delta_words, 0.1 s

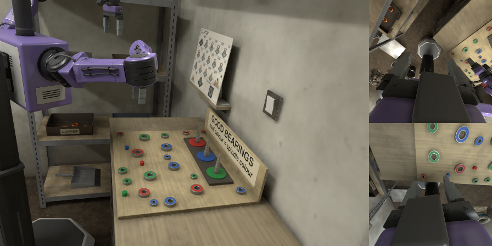R -164 408 1152, 0 100 0, 50 0 -86, 64. L -348 165 1439, 0 100 0, 78 0 -63, 94. Base. Camera 1481, 4 40 91, 99 -11 0

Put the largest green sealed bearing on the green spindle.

R right 14 down 63 near 3 cw 6 L right 0 B500500500
